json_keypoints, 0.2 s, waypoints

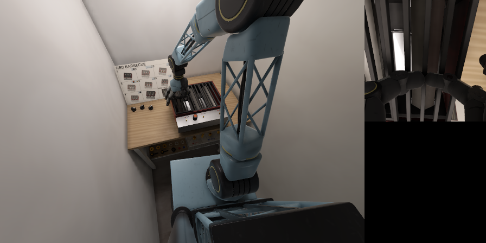R 622 135 146, 0 -2 -100, -11 99 -2, 0, tips 0 -13 159, 30 95 176, 0 10 161, -30 95 176. Base. Camera 9 195 794, 53 -7 -84, -13 -99 0
{"arm": {"points": [621.7, 137.3, 265.7, 622.6, 125.0, 145.9, 620.4, 144.8, 145.6], "thumb": [0.0, -13.4, 159.2], "index": [30.3, 95.5, 175.8], "middle": [0.0, 9.7, 161.3], "ring": [-30.3, 95.5, 175.7]}, "base": [0.0, 0.0, 0.000]}

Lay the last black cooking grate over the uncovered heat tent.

{"arm": {"points": [621.8, 136.9, 262.6, 622.8, 124.5, 142.8, 620.5, 144.4, 142.4], "thumb": [0.0, 1.7, 147.9], "index": [30.3, 95.7, 175.7], "middle": [0.0, -14.4, 142.9], "ring": [-30.3, 95.7, 175.6]}}
